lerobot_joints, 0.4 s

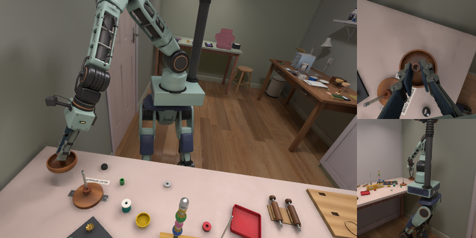R joints 76 40 40 111 -81 33 -89, 408 -443 909, 18 -44 -88, -93 -37 -1, 18. Torso joints 358. Base. Camera 915 -210 1389, -80 24 -55, 21 97 13
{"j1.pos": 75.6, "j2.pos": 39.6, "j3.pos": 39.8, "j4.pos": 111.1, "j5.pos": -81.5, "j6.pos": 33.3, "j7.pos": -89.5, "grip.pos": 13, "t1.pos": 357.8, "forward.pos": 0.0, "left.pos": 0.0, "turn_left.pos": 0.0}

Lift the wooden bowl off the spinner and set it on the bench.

{"j1.pos": 71.1, "j2.pos": 45.9, "j3.pos": 33.0, "j4.pos": 110.4, "j5.pos": -93.3, "j6.pos": 31.7, "j7.pos": -75.7, "grip.pos": 7, "t1.pos": 357.9, "forward.pos": 0.0, "left.pos": 0.1, "turn_left.pos": 0.0}
